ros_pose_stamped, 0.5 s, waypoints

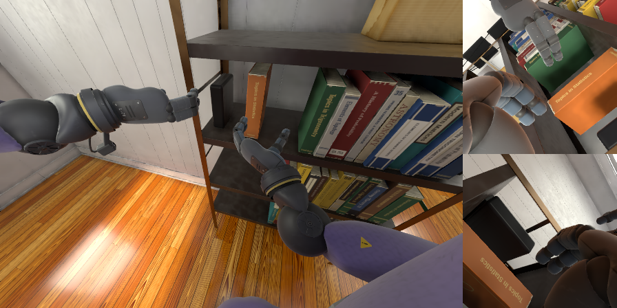R 452 -245 114, 64 -73 24, 75 66 2, 78, tips 17 -6 105, 26 87 106, 7 87 106. L 563 -97 178, 71 -71 -1, 71 71 0, 62, tips 17 -1 105, 26 -79 107, 7 -79 107. Head -28 43. Camera 236 -49 312, 64 -34 -69, -47 -88 0
right_pose: {position: {x: 0.4522, y: -0.2455, z: 0.1138}, orientation: {x: 0.261, y: 0.560, z: -0.318, w: 0.719}}
right_gripper: {position: 0.0782}
right_thumb: {thumb_x: 0.0167, thumb_y: -0.0064, thumb_z: 0.1053}
right_index: {index_x: 0.0263, index_y: 0.0874, index_z: 0.1064}
right_middle: {middle_x: 0.0072, middle_y: 0.0874, middle_z: 0.1064}
left_pose: {position: {x: 0.5635, y: -0.0969, z: 0.1779}, orientation: {x: 0.272, y: 0.658, z: -0.268, w: 0.650}}
left_gripper: {position: 0.0619}
left_thumb: {thumb_x: 0.0169, thumb_y: -0.0014, thumb_z: 0.1054}
left_index: {index_x: 0.0263, index_y: -0.0789, index_z: 0.1067}
left_middle: {middle_x: 0.0072, middle_y: -0.0789, middle_z: 0.1067}
head: {pan: -0.491, tilt: 0.752}

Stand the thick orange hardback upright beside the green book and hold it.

right_pose: {position: {x: 0.4513, y: -0.2459, z: 0.0429}, orientation: {x: 0.262, y: 0.560, z: -0.318, w: 0.719}}
right_gripper: {position: 0.0784}
right_thumb: {thumb_x: 0.0168, thumb_y: -0.0072, thumb_z: 0.1055}
right_index: {index_x: 0.0263, index_y: 0.0872, index_z: 0.1061}
right_middle: {middle_x: 0.0072, middle_y: 0.0872, middle_z: 0.1061}
left_pose: {position: {x: 0.5623, y: -0.0967, z: 0.1068}, orientation: {x: 0.272, y: 0.657, z: -0.269, w: 0.650}}
left_gripper: {position: 0.0622}
left_thumb: {thumb_x: 0.0169, thumb_y: -0.0012, thumb_z: 0.1053}
left_index: {index_x: 0.0263, index_y: -0.0784, index_z: 0.1067}
left_middle: {middle_x: 0.0072, middle_y: -0.0786, middle_z: 0.1067}
